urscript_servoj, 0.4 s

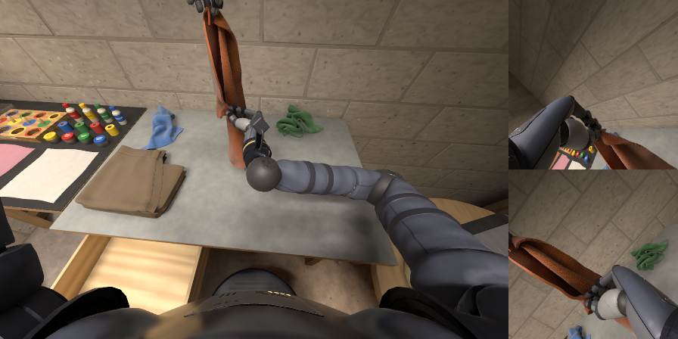R joints 59 20 -77 123 159 83 -17, 535 64 1087, 64 77 -3, 77 -64 -1, 0, tips 15 40 124, 23 52 126, 6 48 127, -12 47 122, -28 50 110. L joints 131 15 -95 91 62 -108 91, 572 78 1298, 43 26 -86, -75 -43 -50, 0, tips 14 -40 125, 21 -51 126, 7 -54 127, -12 -47 122, -28 -49 109. Torso joints 662. Base. Head 0 53. Camera 125 0 1365, 61 0 -80, 0 -100 0
servoj([1.0256, 0.3492, -1.3458, 2.1453, 2.7809, 1.4556, -0.3026]) # right
rq_move(255) # right
set_thumb([0.015, 0.040, 0.124]) # right
set_index([0.023, 0.052, 0.126]) # right
set_middle([0.006, 0.048, 0.127]) # right
set_ring([-0.012, 0.047, 0.122]) # right
set_little([-0.028, 0.050, 0.110]) # right
servoj([2.2888, 0.2615, -1.6561, 1.5938, 1.0849, -1.8764, 1.5968]) # left
rq_move(255) # left
set_thumb([0.014, -0.040, 0.125]) # left
set_index([0.021, -0.051, 0.126]) # left
set_middle([0.007, -0.054, 0.127]) # left
set_ring([-0.012, -0.047, 0.122]) # left
set_little([-0.028, -0.049, 0.109]) # left
set_torso([0.662])
set_base([0.000, 0.000, 0.0000])
set_head([0.0002, 0.9193])

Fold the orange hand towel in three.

servoj([1.1557, 0.6432, -1.4381, 2.1968, 2.8492, 1.0345, -0.1037]) # right
rq_move(254) # right
set_thumb([0.020, 0.074, 0.107]) # right
set_index([0.019, 0.032, 0.116]) # right
set_middle([0.005, 0.037, 0.120]) # right
set_little([-0.028, 0.049, 0.110]) # right
servoj([2.3212, 0.2856, -1.6935, 1.6289, 1.1170, -1.7944, 1.5915]) # left
set_thumb([0.019, -0.075, 0.107]) # left
set_index([0.018, -0.030, 0.116]) # left
set_middle([0.005, -0.041, 0.121]) # left
set_ring([-0.012, -0.048, 0.122]) # left
set_base([0.000, 0.000, 0.0001])
set_head([-0.0015, 0.9190])
